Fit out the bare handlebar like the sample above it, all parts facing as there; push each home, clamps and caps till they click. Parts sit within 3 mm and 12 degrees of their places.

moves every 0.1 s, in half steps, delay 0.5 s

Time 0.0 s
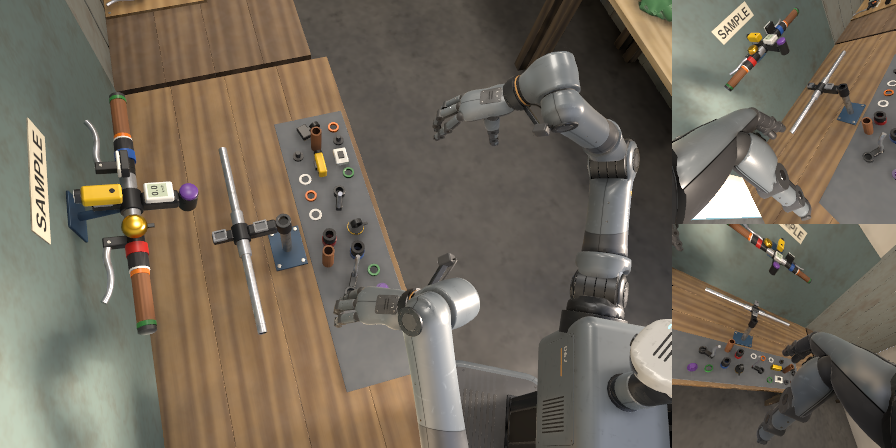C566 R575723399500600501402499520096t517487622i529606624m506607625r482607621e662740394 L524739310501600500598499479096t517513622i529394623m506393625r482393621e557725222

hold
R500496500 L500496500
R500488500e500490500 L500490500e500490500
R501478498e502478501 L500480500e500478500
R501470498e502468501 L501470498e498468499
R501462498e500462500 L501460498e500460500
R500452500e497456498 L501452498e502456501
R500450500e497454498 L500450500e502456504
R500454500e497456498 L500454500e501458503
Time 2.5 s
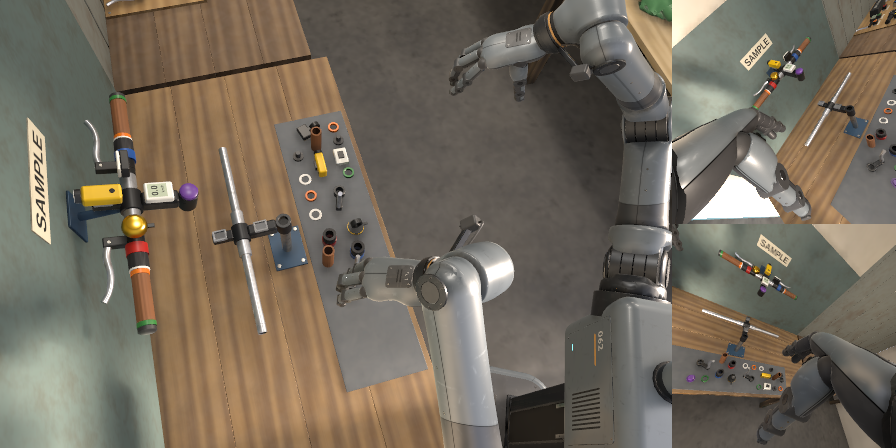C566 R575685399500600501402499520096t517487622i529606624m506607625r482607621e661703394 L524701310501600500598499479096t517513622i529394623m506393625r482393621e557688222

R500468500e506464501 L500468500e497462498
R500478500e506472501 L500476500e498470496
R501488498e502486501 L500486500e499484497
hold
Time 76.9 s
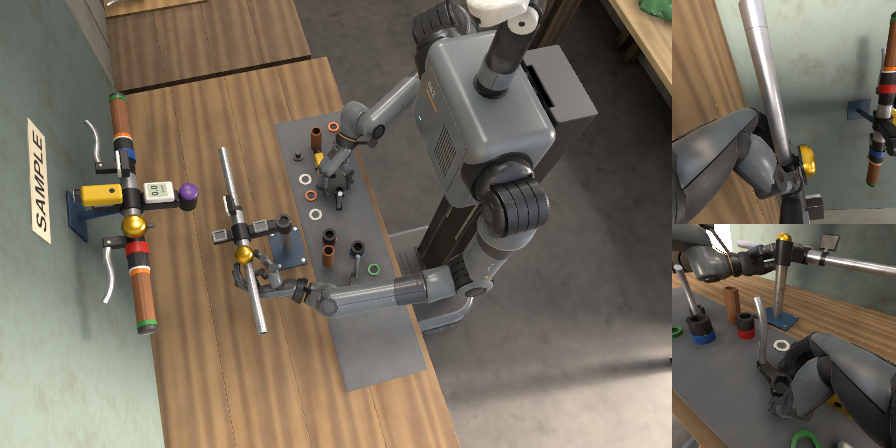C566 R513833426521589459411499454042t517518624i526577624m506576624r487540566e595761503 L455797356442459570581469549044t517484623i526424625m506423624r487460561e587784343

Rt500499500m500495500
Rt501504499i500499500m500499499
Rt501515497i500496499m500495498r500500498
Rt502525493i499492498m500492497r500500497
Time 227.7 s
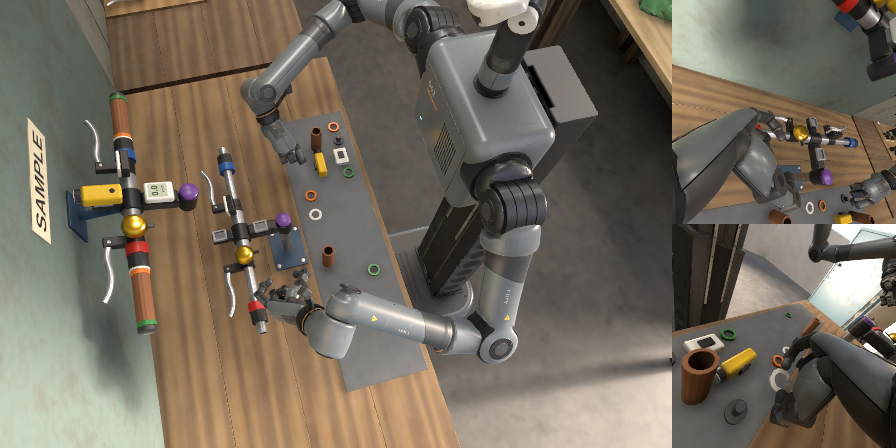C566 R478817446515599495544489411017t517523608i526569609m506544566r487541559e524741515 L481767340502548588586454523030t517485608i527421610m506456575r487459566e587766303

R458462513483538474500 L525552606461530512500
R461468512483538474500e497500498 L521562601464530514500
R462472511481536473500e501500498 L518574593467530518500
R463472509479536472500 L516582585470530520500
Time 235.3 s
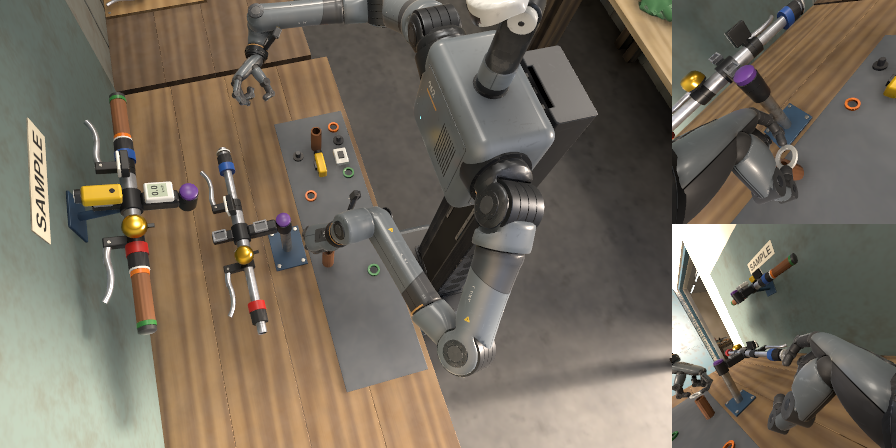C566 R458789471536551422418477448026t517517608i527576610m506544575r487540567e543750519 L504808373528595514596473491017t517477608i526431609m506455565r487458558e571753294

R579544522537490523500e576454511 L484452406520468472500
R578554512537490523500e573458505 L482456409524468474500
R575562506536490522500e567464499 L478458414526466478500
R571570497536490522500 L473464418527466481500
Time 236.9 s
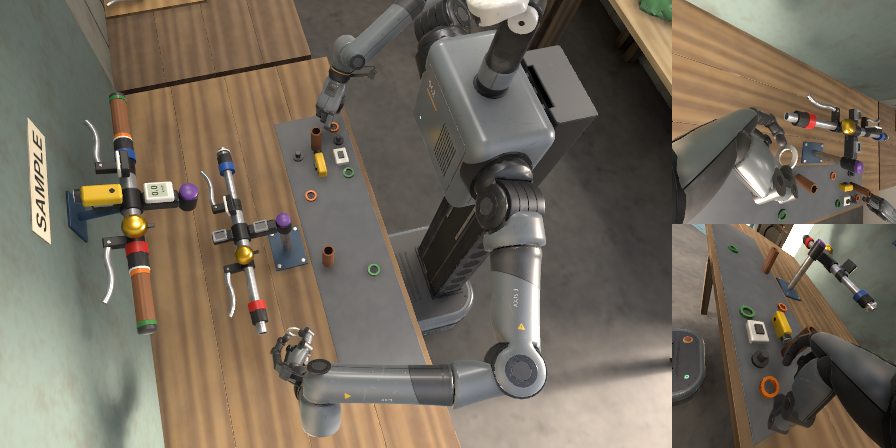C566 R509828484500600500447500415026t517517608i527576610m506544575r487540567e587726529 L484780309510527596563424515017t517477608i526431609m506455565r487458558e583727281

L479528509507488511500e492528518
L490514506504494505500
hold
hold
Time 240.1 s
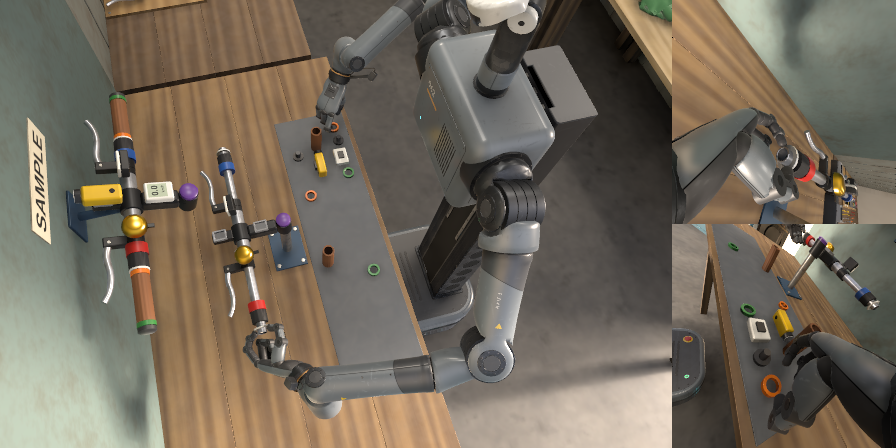C566 R509830484500600500447500415026t517517608i527576610m506544575r487540567e586727528 L465798316472497596575437520018t518478609i526432609m506455565r487458558e580752292

R502504501t500505500i499494500 Lm500500506r500501505
Lt500500499i500499500m500500505r500501504
Ri499494500
R500500500t500502500i499494500 Lm500500502
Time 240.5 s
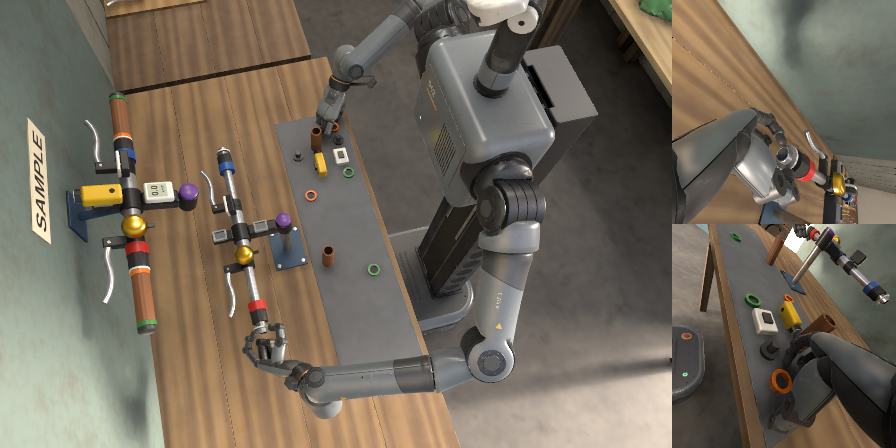C566 R509837484499600500447500415026t517517608i527576610m506544575r487540567e585733527 L465798316472497596575437520023t517481608i526428609m506456566r487458559e580752292

Ri499494500
Rt500498500i500499499
Rt501502499i500498498m500500498r500500498
Rt501504498i500496497m500500497r500500497
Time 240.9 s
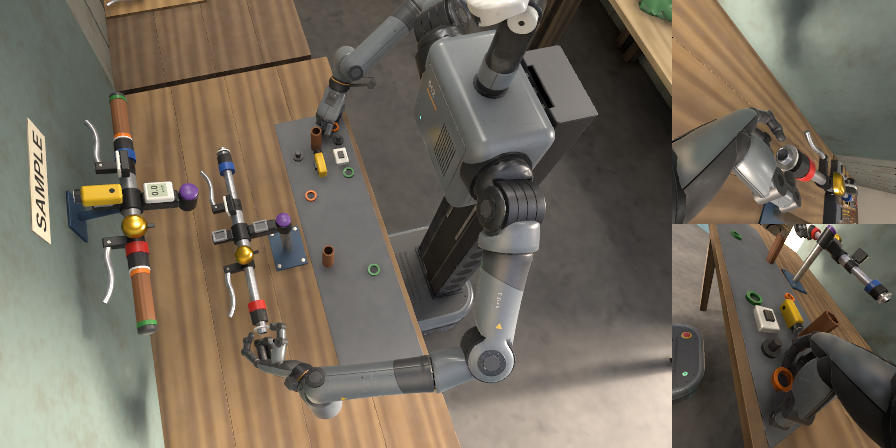C566 R509838484499600501447500415020t517521608i526571610m506544575r487540567e585734527 L465798316472497596575437520029t517485608i527423609m506456573r487460566e580752292

R500496500i500496498 L501500494
R500490500t500505499i499494499m500500497r500500497 L504498489
R496482502498502499500m500500497r500500497 L508486486496502502500
R489474507498506496500m500500497 L512472486491504504500
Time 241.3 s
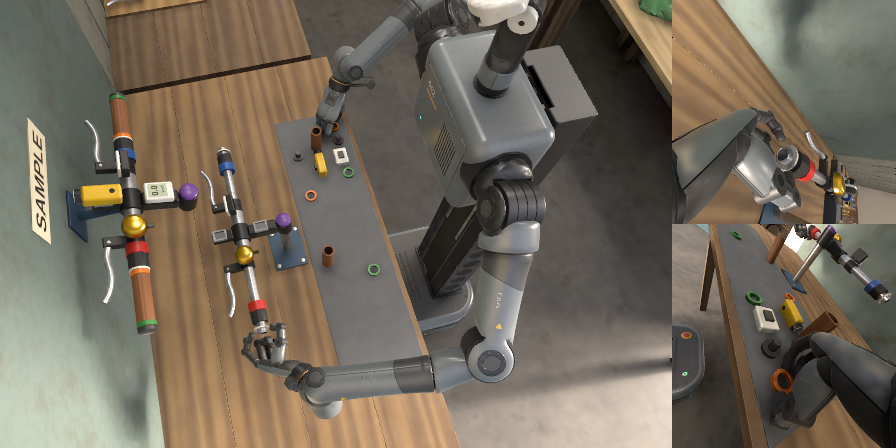C566 R509838484499600501447500415019t517520608i526567610m506544575r487540567e585734527 L465798316472497596575437520029t517485608i527423609m506456574r487460566e580752292

R474466517492514493500i500494498m500500497r500500497 L521450496484510507500t500497500i500503499r500500499
R461464528488522489500 L526428510475514511500t500499500i500502500r500500501e533444466
R445466536482530483500m500500497r500500497 L530414528464518514500t500498500i500502500r500499500
R431470537477536480500 L534412545460522514500t499500500i500500501r500500501
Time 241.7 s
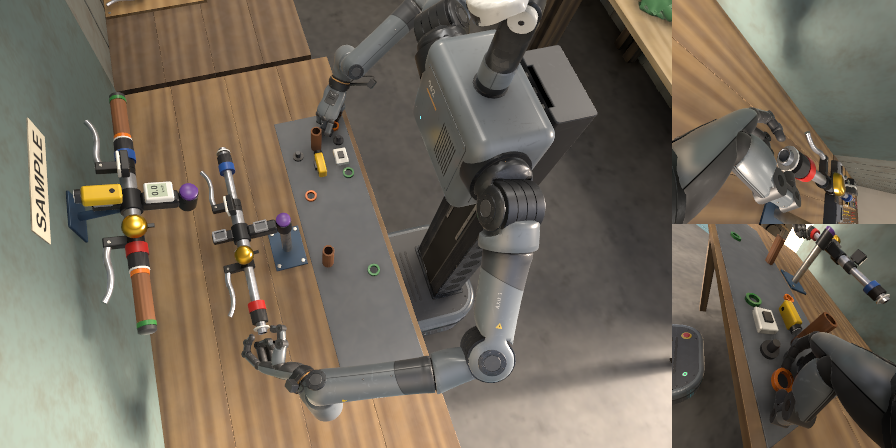C566 R509837484499600500447500415016t517523607i526567609m506544571r487540563e585733527 L466798315473497596575437520029t517485608i527423609m506456574r487460566e581752292

R426472529473538478500m500500497r500501498e460520502 L535424559460526514500t499500500
R427474519473536478500e451520502 L534442570458526513500t500501500
R427476507474534476500 L530458577458526513500
R429478499473534475500m500501498r500501499 L530472581460526510500i500500499
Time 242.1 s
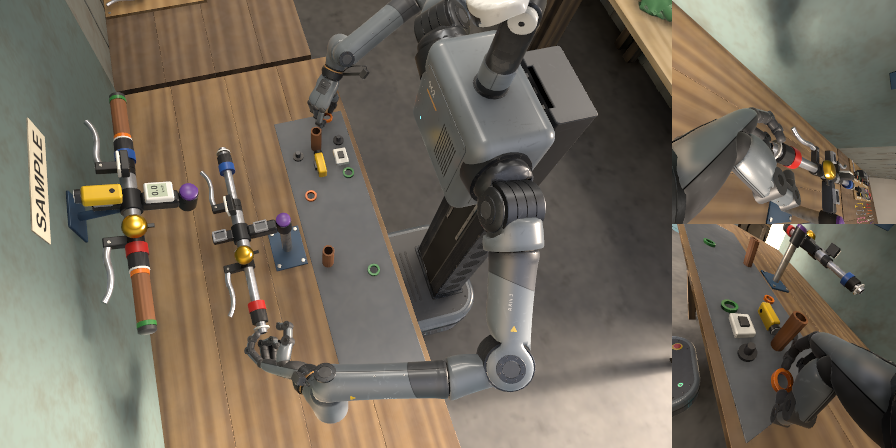C566 R502829488506600493436498423016t516523608i526567610m506544568r487540560e584730528 L471785315480511597581446523026t517483608i527425609m506456574r487460567e586744287

R430478490473532475500 L527484587461526508500
R430476481471530474500 L525494590463526509500
R431474475472528473500 L523504593463526509500
R433474469472526473500 L524512596465528510500
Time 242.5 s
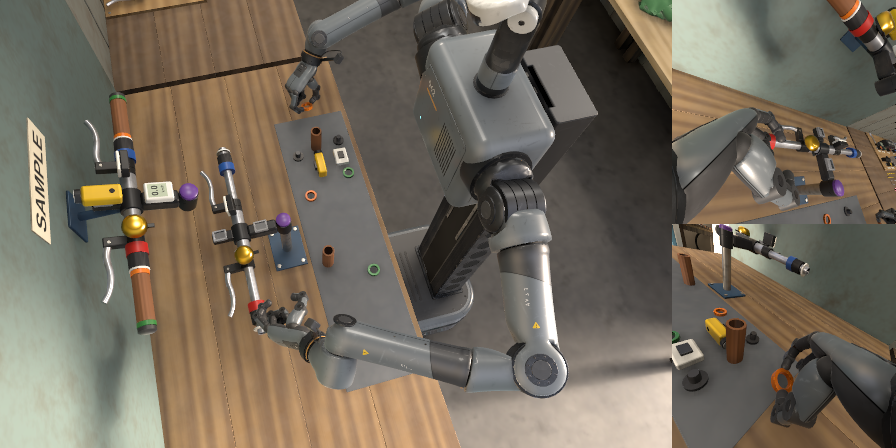C566 R486823493517594470417498444016t516523608i526567610m506544565r487541557e575734529 L479771329495541591590462522026t517483608i527424610m506456574r487460567e592726281

R432472461472524473500 L522520600465528510500
R434472454470522472500e443516484 L520528603465526510500
R436470447471520470500 L519534605465528512500
R436468443471518470500 L516542606467528513500
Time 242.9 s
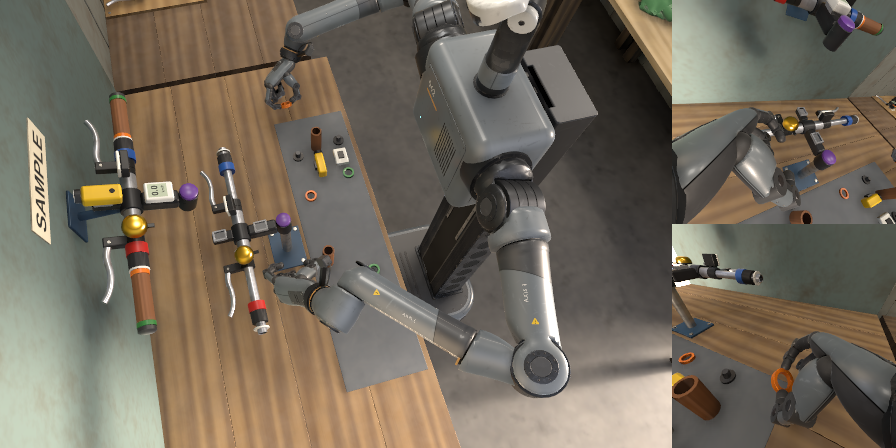C566 R471817489525580446406506466016t516523608i526567610m506545563r487542557e563740527 L486769348508567574596474513027t517484608i527425609m506456574r487460567e589717279

R438468435470518467500 L515554603469526514500
R440468424470516464500 L513562599471526515500
R443470415468516463500 L510568591475524516500
R447474408469516462500 L509574586479522513500e444550567
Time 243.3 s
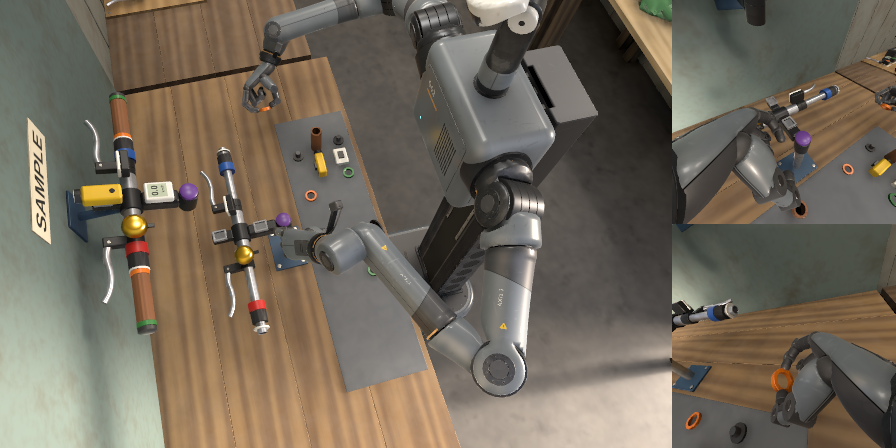C566 R457810479529559425404521480016t516523608i526567610m506545563r487542557e550745524 L491775369516585550598482498027t517484608i527425609m506456574r487460567e577729282

R457480409472514464500 L506580582481522512500e453542567
R468484419477512468500 L502586577483522513500e463542569
R480492442484508479500 L499592571486520513500e473540568
R490498465491506488500 L496596567489518512500e480538567
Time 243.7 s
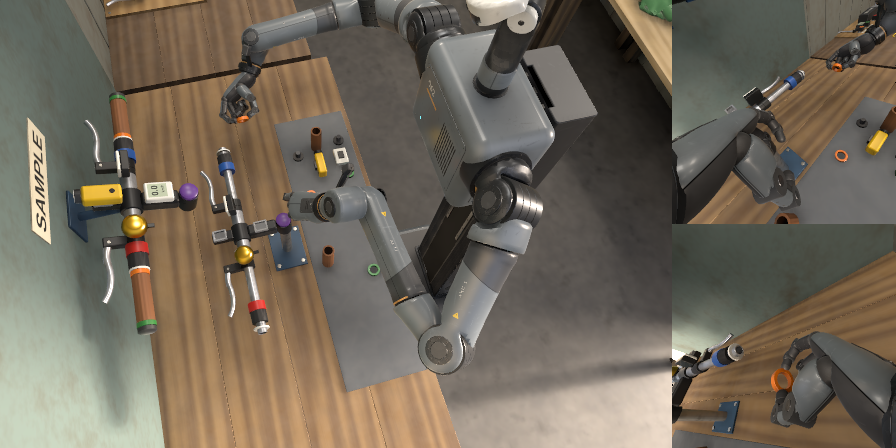C566 R443802463531531410411542484016t516523608i526567610m506545563r487542557e537749517 L494788391514596526598490481027t517484608i527425609m506456574r487460567e559746294

R497498485 L496590560491516511500e486532561
R500498496 L496578548493514508500
R500500500500502500500 L496556532495510504500
R500500500 L497534517498506503500
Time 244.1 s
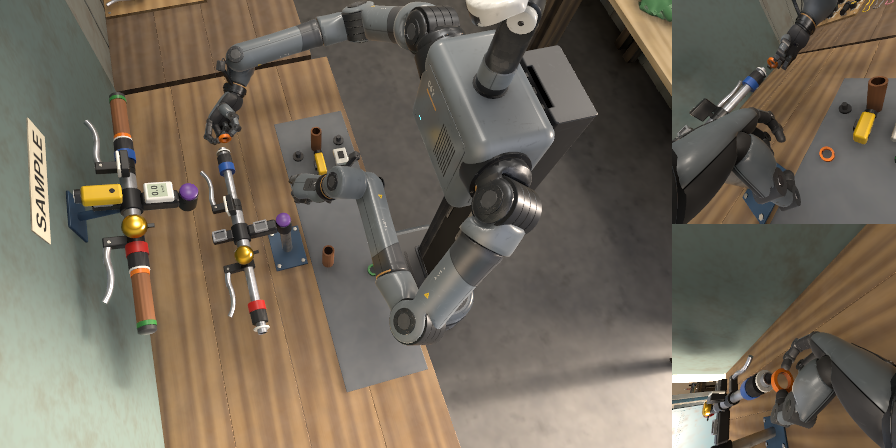C566 R434797444527505404423561482016t516523608i526567610m506545563r487542557e527753509 L494807409508599509594496466027t517484608i527425609m506456574r487460567e548756309

R501498498500500500500 L497516505
L498506499
L500502500
Rt502504498r500501500
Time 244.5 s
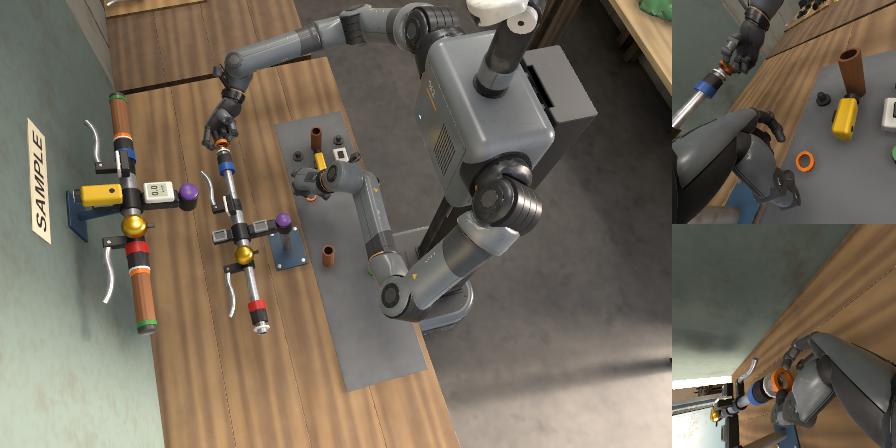C566 R433797441525501403424563482016t516523608i526567610m506545563r487542557e526755507 L493825421502600501589499455027t517484608i527425609m506456574r487460567e544763323

hold
hold
R498500499
R500500496498498499500
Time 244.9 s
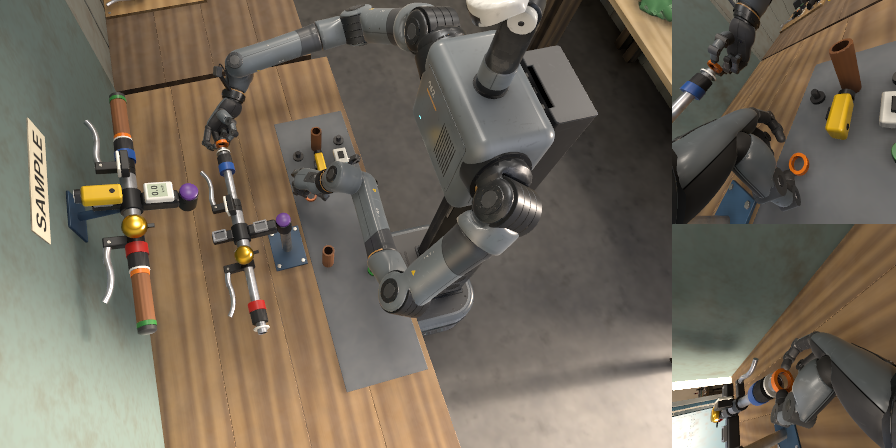C566 R433797441524501403425563482016t516523608i526567610m506545563r487542557e526755507 L493828422500600501589500454027t517484608i527425609m506456574r487460567e544765326

R499502493496498500500
R500502491494498499500
R501502489495498497500
R502502488
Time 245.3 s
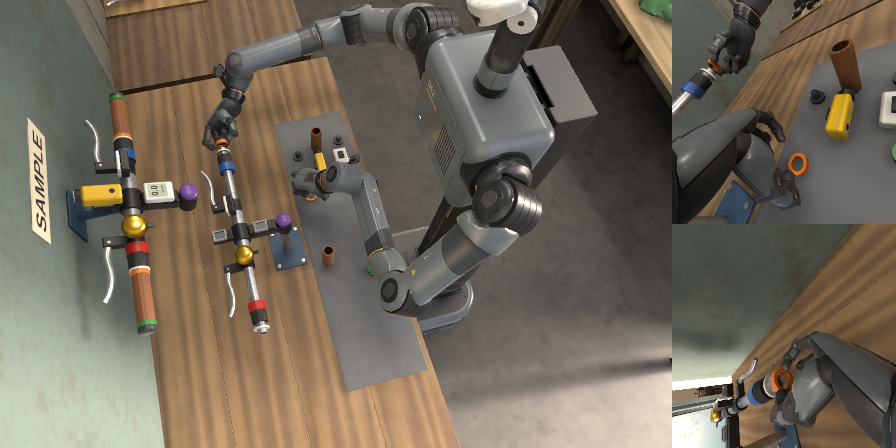C566 R433797441524501403425563482016t517524608i526567610m506545563r486543557e526755507 L493828422500600501589500454027t517484608i527425609m506456574r487460567e544765326

R502500488
R504500489
R503500490
R503500490
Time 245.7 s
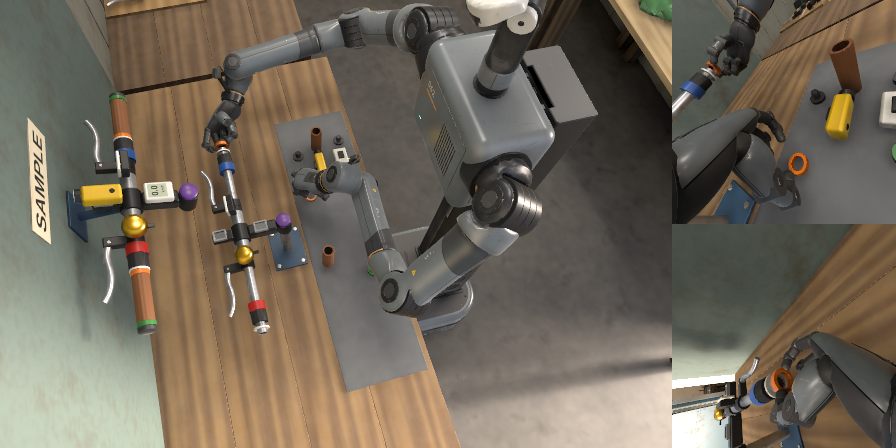C566 R433797439526498403426563478016t517524608i526567610m506545563r486543557e525756505 L493828422500600501589500454027t517484608i527425609m506456574r487460567e544765326

R501500489
R503500490
R501500494499500502500
hold
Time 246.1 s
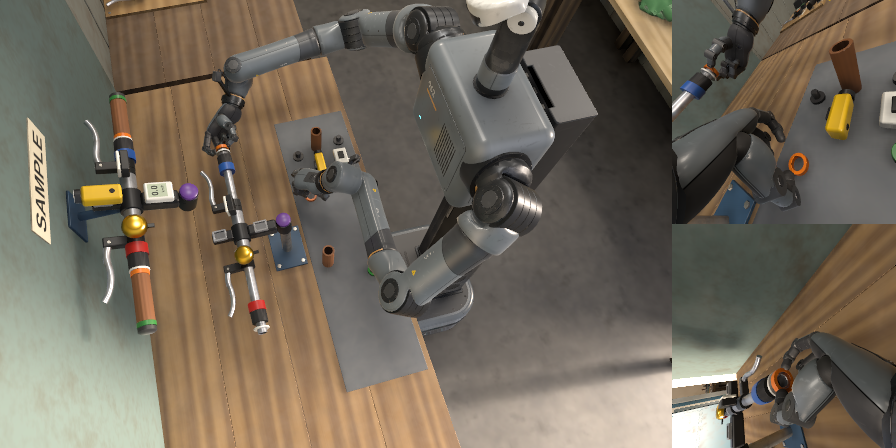C566 R434797437526497403426563478016t517524608i526567610m506545563r486543557e525756504 L493828422500600501589500454027t517484608i527425609m506456574r487460567e544765326

hold
hold
Rt500501499i500497499
R501500498t500499500i500501500
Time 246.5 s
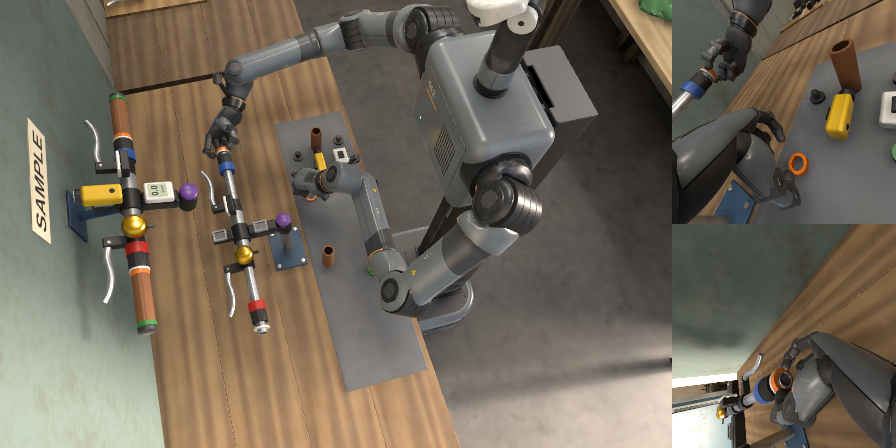C566 R434797435526497403426563478016t517524608i526567610m506545563r486543557e525757504 L493828422500600501589500454027t517484608i527425609m506456574r487460567e544765326

hold
R500500500t500498500i500502500
Rt500497500i500502500
Rt500496500i500504500
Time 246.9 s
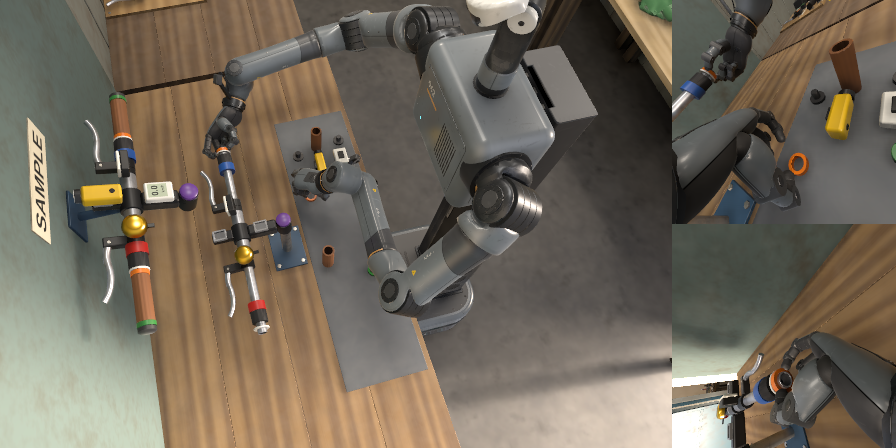C566 R434797435526497404425563478016t517524608i526567610m506545563r486543557e525757504 L493828422500600501589500454027t517484608i527425609m506456574r487460567e544765326

Rt500494500i500507500m500499505r500498504
Rt500497500i500505499m500498507r500499505
Rm500499508r500499505
Rm500500506r500499506
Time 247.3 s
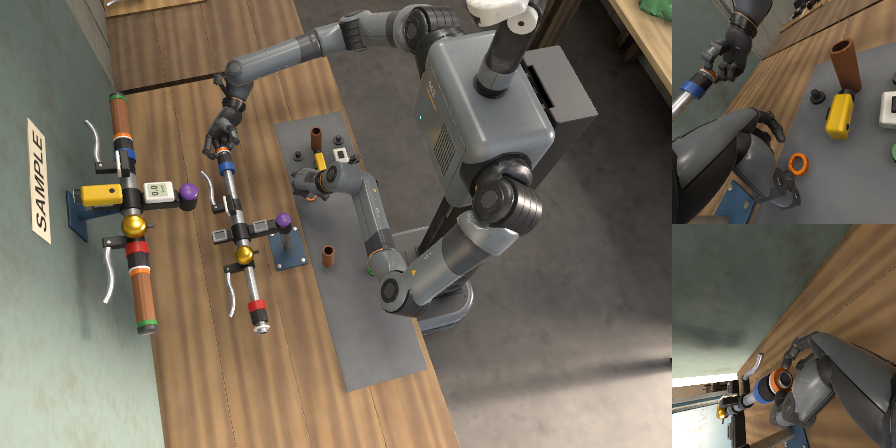C566 R434797435526497403425563478019t517522608i526570610m506545563r486543557e525757504 L493828422500600501589500454027t517484608i527425609m506456574r487460567e544765326

R500500504m500501505
R498500508r500499504
R497500514m500500502
R496500519
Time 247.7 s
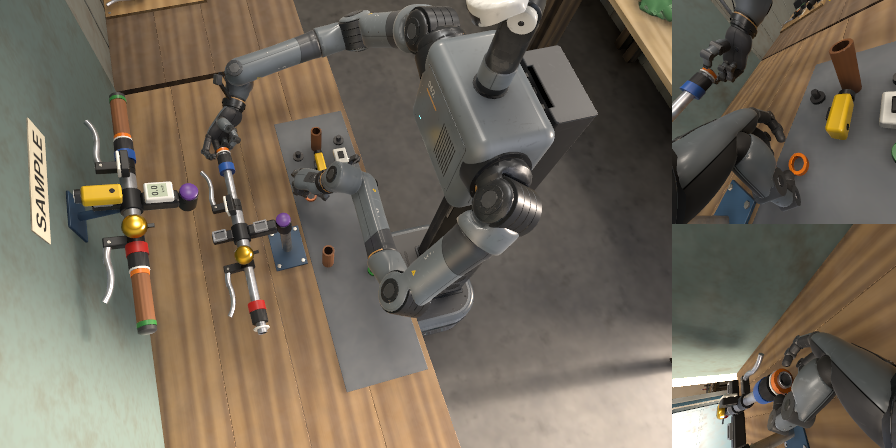C566 R434797435526497404425563478026t517516608i527576609m506543568r487541560e525757504 L493828422500600501589500454027t517484608i527425609m506456574r487460567e544765326

R495500518e494492503
R495500513e493492501
R498500508
hold
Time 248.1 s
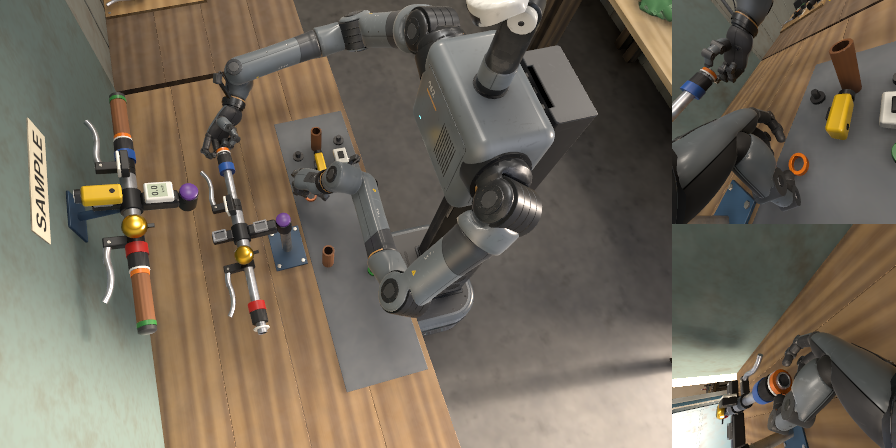C566 R434797436526497404425563478027t517517608i527576609m506544574r487540566e525757504 L493828422500600501589500454027t517484608i527425609m506456574r487460567e544765326

hold
hold
Rt500499502i500502503m500500502
Rt500494509i501509511m500502516
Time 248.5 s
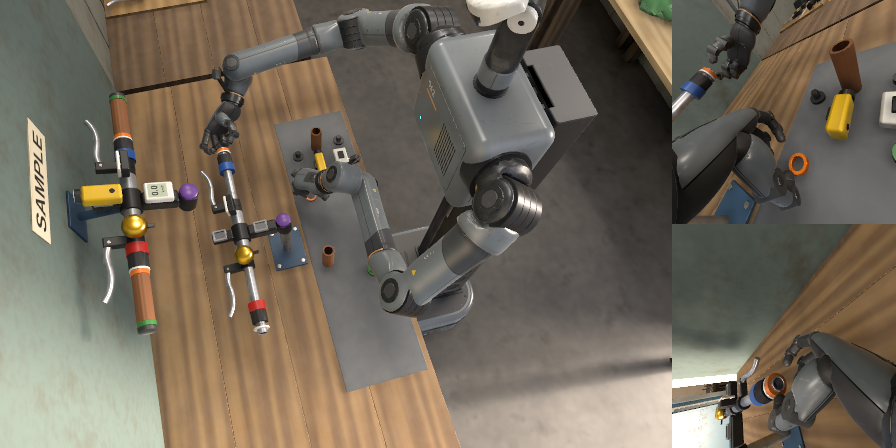C566 R433798439526497403425563478026t517517608i527576609m506544575r487540566e524756504 L493828422500600501589500454027t517484608i527425609m506456574r487460567e544765326

Rt500484514i502521515m500515536
Rt500476512i502526511m500546546
Rt500478506i501517504m500559533
Rm500548514
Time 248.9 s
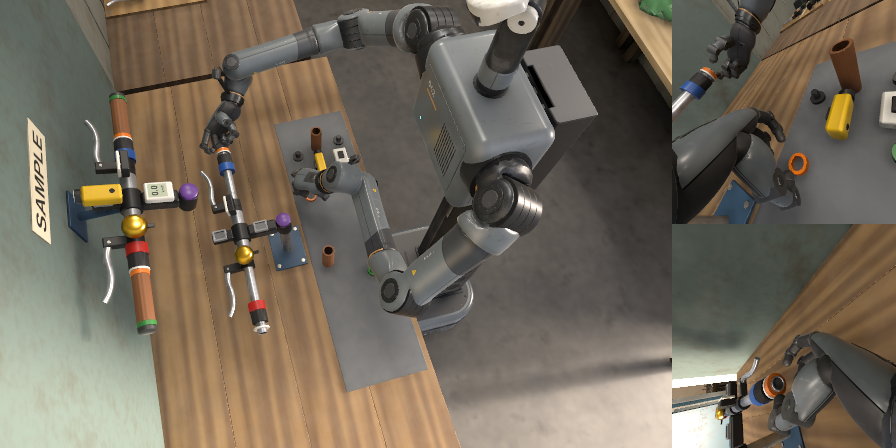C566 R433797439526497404425563478026t517517608i527576609m506544575r487540566e524756504 L493828422500600501589500454027t517484608i527425609m506456574r487460567e544765326

Rt500493499i500503499m500526501
hold
hold
L500504500
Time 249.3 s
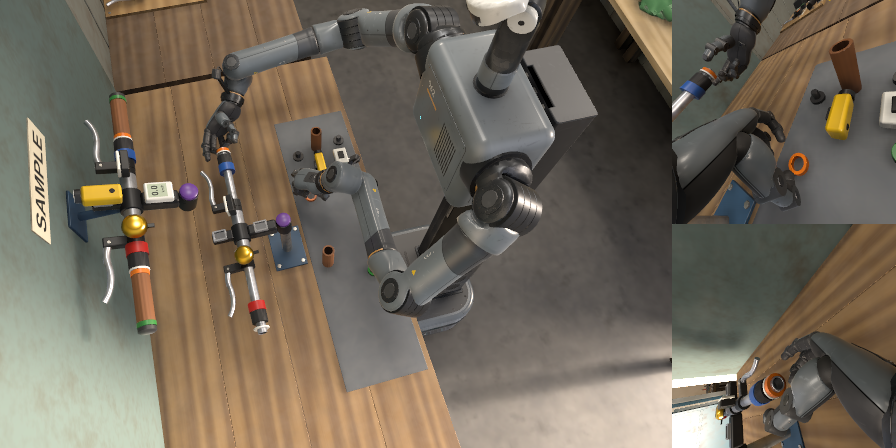C566 R433797440526497404425563478071t517498623i529601624m506569619r487540566e524756504 L493828422500600501589500454027t517484608i527425609m506456574r487460567e544765326

L500512500
L501522498
L501532498
L502536501500502500500
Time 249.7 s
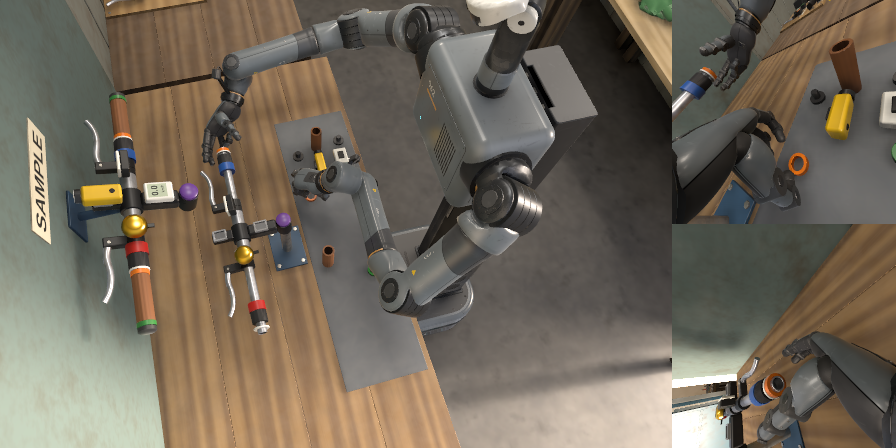C566 R433797440526497404425563478096t517487622i529606623m506607625r487540566e524756504 L493828422500600501589500454027t517484608i527425609m506456574r487460567e544765326

L501534498
L499524497
L500514500t500499500i500501500
Lt500495500i500505500
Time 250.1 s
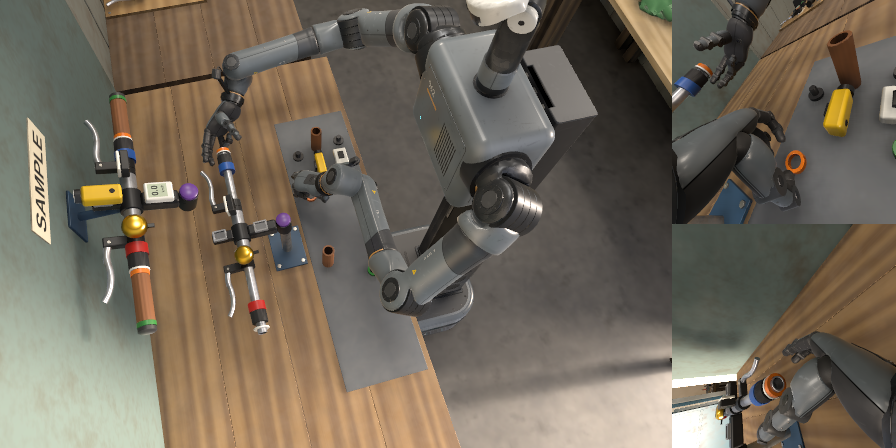C566 R433797440526497404425563478096t517487622i529606623m506607625r487540566e524756504 L493832422500600501589500454027t517484608i527425609m506456574r487460567e545766327

hold
Lt500495500i500505500
Li500505500
Lt500498500i500505500
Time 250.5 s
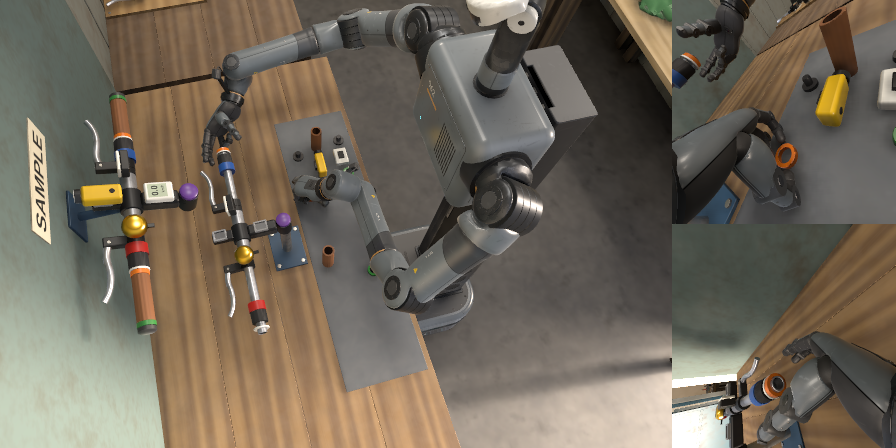C566 R433797440526497404425563478096t517487622i529606623m506607625r487540566e524756504 L493838422501600501588500453027t517484608i527425609m506456574r487460567e547768328

Lt500502500i500500501
Lt500500499i500501499r500500499
Lt501497498i500503498m500500497r500500497
Li500504498
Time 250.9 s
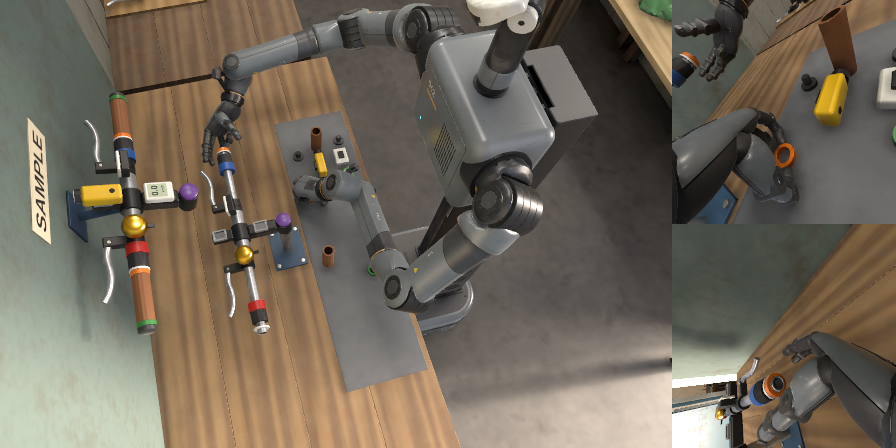C566 R433797440526497404425563478096t517487622i529606623m506607625r487540566e524756504 L493839422501600501588500453019t517479608i526430609m506456574r487460567e547768329

Rt500501500i500497501m500499500 Lt500495499i499505498m500500497r500500497
R501500507501500503500t500506502i499488502m500493500 L500498500i500506499m500500497r500500497
R503500520503498506500t500511502i498483502m500488500 L500492500m500500497r500500497
R508500539505498515500t500516501m500488500 L503482499498498499500m500500497r500500497e491492492
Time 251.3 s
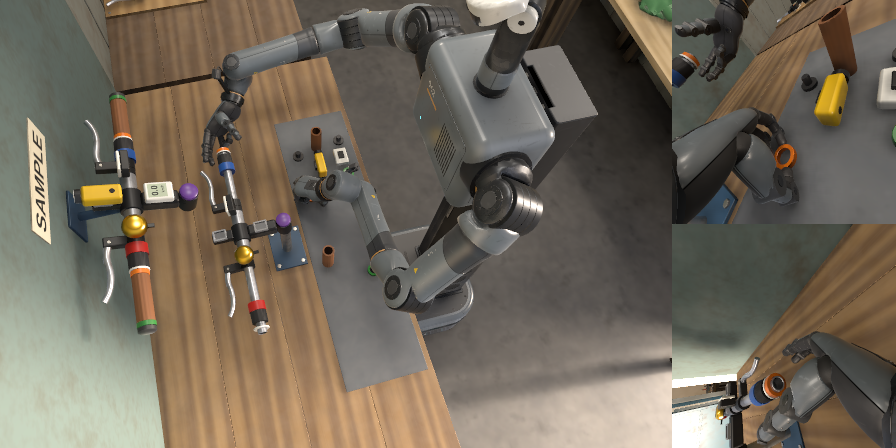C566 R433797440526497404425563478096t517487622i529606623m506607625r487540566e524756504 L493839422501600501588500453019t517479607i526432609m506456574r487460567e547768329

R514500556509496524500t500513500i499490499m500488500 L506468497m500500497r500500497
R525502569514496531500t500510499i499491499m500488500 L512450491497494494500
R537502576517494535500t500510500i499490500m500488500 L520432481494488487500m500500497r500499497
R552506571519494536500i499495500m500488500 L529416468492484482500e489478475
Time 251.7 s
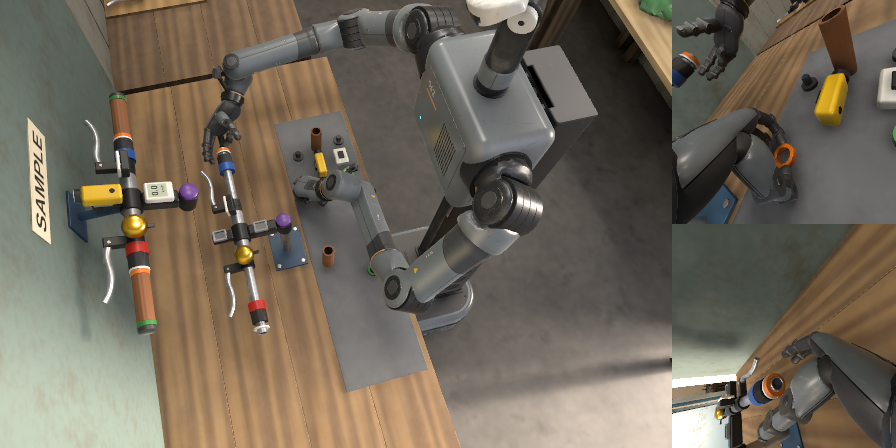C566 R433798441526498404425562478094t517490623i528599625m506603625r487540566e524756504 L493838422501600501588500453016t517477607i526432609m506456570r487460563e547768329

R559506561522494533500t500506500i500495500m500495500 L535408458492478477500m500500497e492476470
R567506552526494531500t500504500m500495500 L534406448495474476500m500499498r500499499
R569508544527492529500t500503500 L531408437498472476500
R574508535527490529500t500500501m500499500e571464538 L524414426504468477500
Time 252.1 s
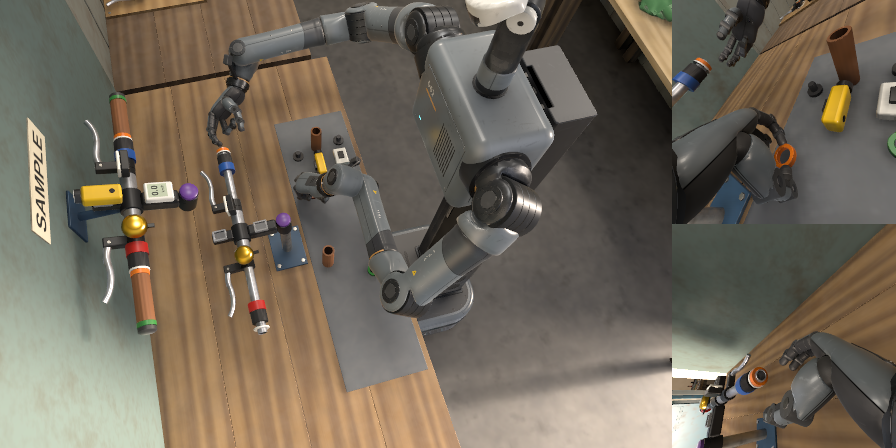C566 R437798454528512405414548481063t517506623i527584624m506588625r487540566e529755509 L495830420504600499590496457016t517476607i526432609m506456567r487460559e545766326

R575508529528488527500t500504500i500497500m500498500r500500499 L514418418512466479500
R580510520529486526500t500502500i500499500m500499500r500500501 L506424412518466480500
R583512512532486525500t500504499i500499500m500498499r500500499 L499430405523464481500
R588512504535484524500t500501500i500501500m500501500r500500501 L490438400528464484500
